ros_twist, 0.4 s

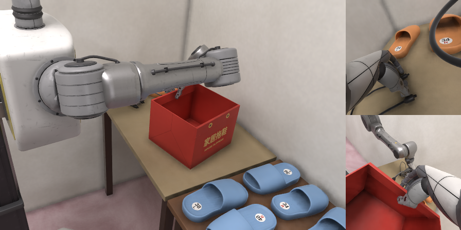R 611 132 965, 1 0 -100, -26 97 0, 22, tips 15 31 134, 25 71 135, 6 68 136, -11 69 131. L 606 390 783, 11 -16 -98, -83 -55 0, 13, tips 16 -30 122, 18 -71 123, 7 -47 80, -11 -43 71. Base. Camera -98 -794 1619, 51 66 -55, 82 -56 9

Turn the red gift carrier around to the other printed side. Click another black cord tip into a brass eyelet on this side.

right_twist: {linear: {x: 0.000, y: 0.001, z: -0.004}, angular: {x: 0.00, y: 0.00, z: 0.00}}
right_gripper: {position: 0.010}
right_thumb: {thumb_x: 0.003, thumb_y: 0.011, thumb_z: 0.000}
right_index: {index_x: 0.000, index_y: -0.013, index_z: 0.000}
right_middle: {middle_x: 0.000, middle_y: -0.016, middle_z: -0.001}
right_ring: {ring_x: 0.000, ring_y: -0.016, ring_z: 0.000}
left_twist: {linear: {x: 0.000, y: 0.000, z: -0.002}, angular: {x: 0.00, y: 0.00, z: 0.00}}
left_gripper: {position: 0.003}
left_thumb: {thumb_x: 0.004, thumb_y: -0.018, thumb_z: 0.000}
left_index: {index_x: 0.003, index_y: 0.017, index_z: 0.000}
left_middle: {middle_x: 0.000, middle_y: 0.000, middle_z: 0.000}
left_ring: {ring_x: 0.000, ring_y: 0.000, ring_z: 0.000}
cmd_vel: {linear: {x: 0.000, y: 0.000}, angular: {z: 0.000}}
